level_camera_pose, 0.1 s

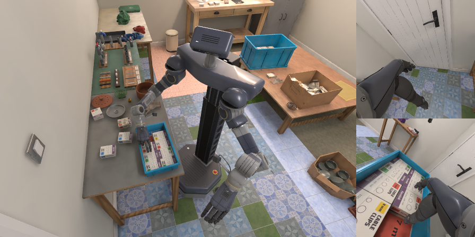R -186 1009 675, 6 98 -16, 30 -17 -94, 88, tips 15 -4 124, 24 98 126, 7 99 125, -10 41 59, -22 40 54. L 148 805 248, -18 98 4, 57 7 82, 96, tips 15 12 123, 21 -106 124, 4 -106 125, -13 -107 122, -28 -104 102. Base. Camera 1070, 1 74 67, 100 -1 0
R454752419506598484530483406088t500500500i500500500m500500500r500500500l500500500 L537701312482598504557507582096t500500500i500500500m500500500r500500500l500500500 B500500500

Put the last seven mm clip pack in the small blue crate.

R450744421504598483522483404088m499499500r500501504l501499504
